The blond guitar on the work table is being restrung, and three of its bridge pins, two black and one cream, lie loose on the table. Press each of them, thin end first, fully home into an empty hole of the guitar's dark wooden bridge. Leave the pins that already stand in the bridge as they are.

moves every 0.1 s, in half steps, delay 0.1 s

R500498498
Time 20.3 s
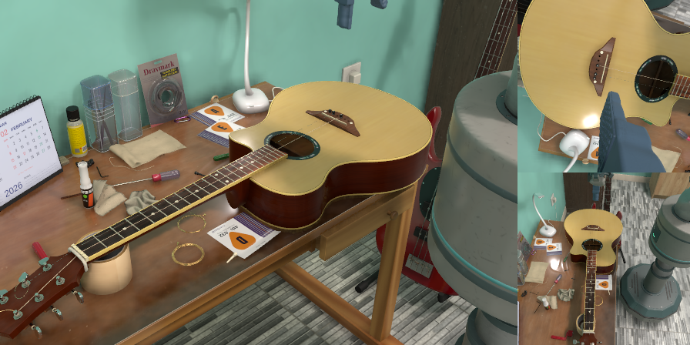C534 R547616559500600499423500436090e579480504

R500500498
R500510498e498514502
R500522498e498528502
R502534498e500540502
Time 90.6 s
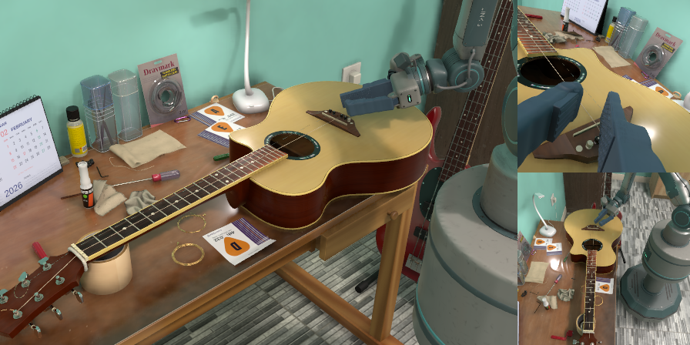C534 R548658559405531501501499600022e610544532

R421472452537442493500
R423490450538438495500
R429500453540436497500
R433504455542434499500
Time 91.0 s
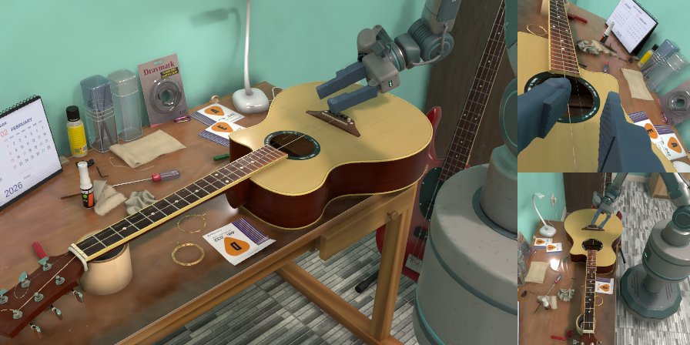C534 R533650550412540473462476589033e597538526

R437504457542434501500
R441504459542434503500
R443504462542432505500
R443504464542430505500
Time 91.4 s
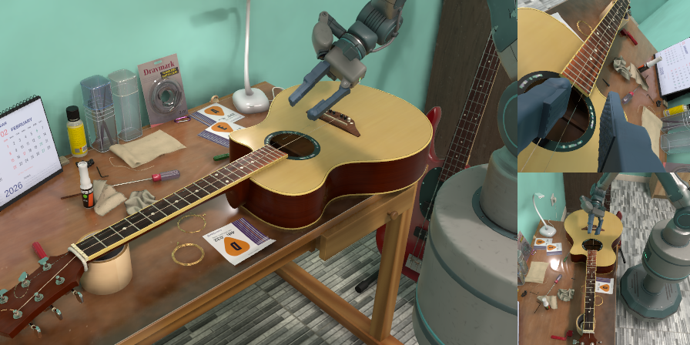C534 R521651542429550451430456556033e583539523

R443504464542430507500
R442502466541428509500
R444504466539426511500
R444504468539426513500
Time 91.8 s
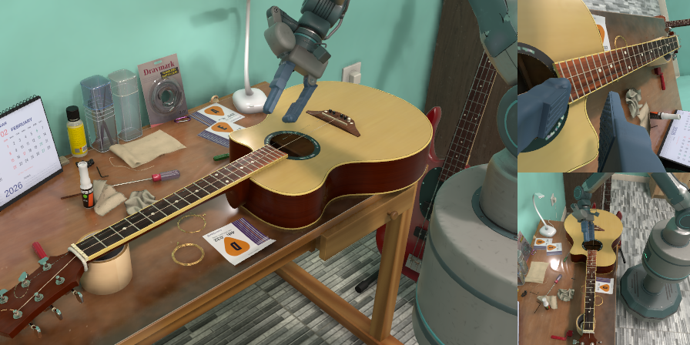C534 R507653534460568438418443491033e569540517

R444504468537426515500
R442504470535426515500
R442504472533428514500
R440502471533430514500
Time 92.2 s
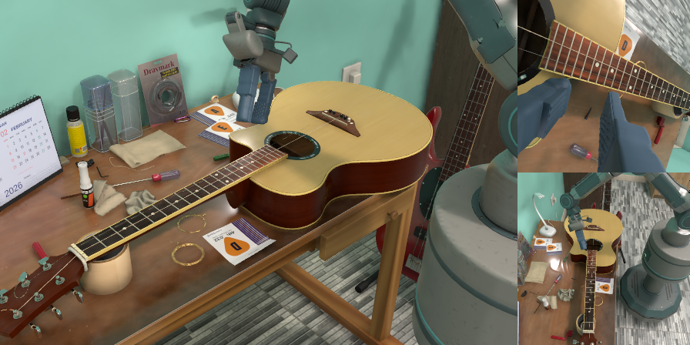C534 R494654528486582444445447436033e556543509

R438502469533430514500
R434506469531430514500
R436522471529432514500
R444540476527434514500
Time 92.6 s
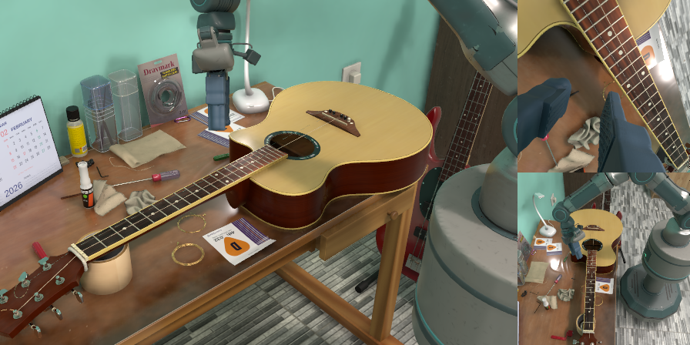C534 R481656522503592462492462408033e545544499

R459564485525436512500
R477584492523444512500
R488596497515466509500
R498594500508486505500
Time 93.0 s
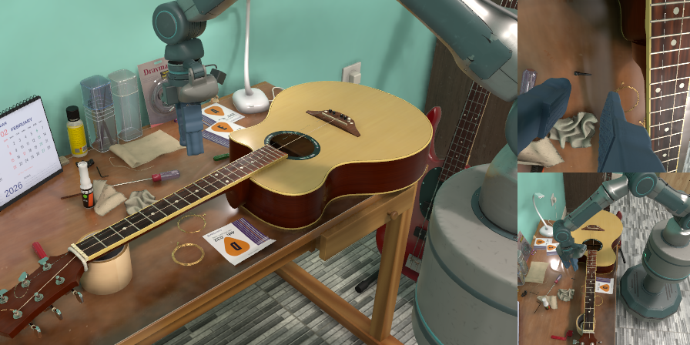C534 R472666519508598480533479408033e535551493

R502576502
R504552500
R504524500
R502506500
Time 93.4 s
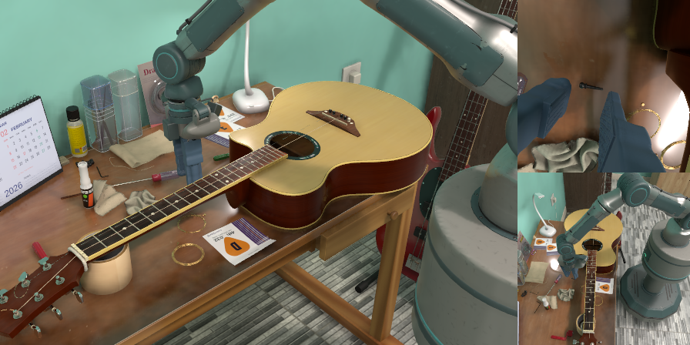C534 R470685519507599486544484412033e530559494

hold
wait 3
R504498500
hold
hold
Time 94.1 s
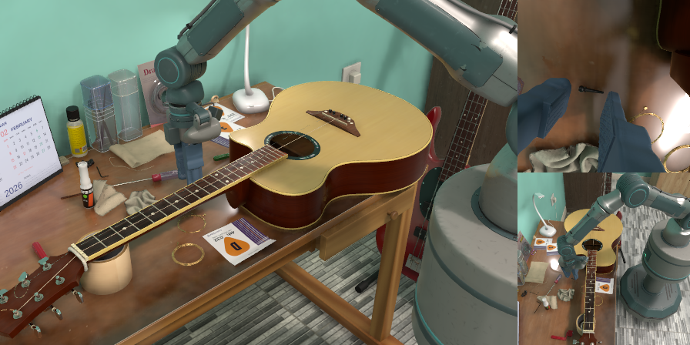C534 R471687519507599486544484411033e530560494

R502496500
hold
R502498500
R504504500
R506514498
R508522497
